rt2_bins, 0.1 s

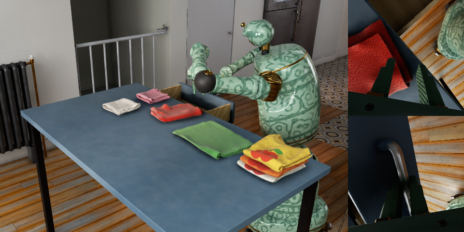R 487 -305 705, 41 58 -71, -41 -57 -71, 12. L 480 114 902, 0 -11 -99, -100 1 0, 34. Base. Camera 167 1906 1553, 22 -89 -40, -97 -24 0

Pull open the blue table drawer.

0 126 125 128 128 128 128 237 128 128 128 128 128 128 177 128 128 128
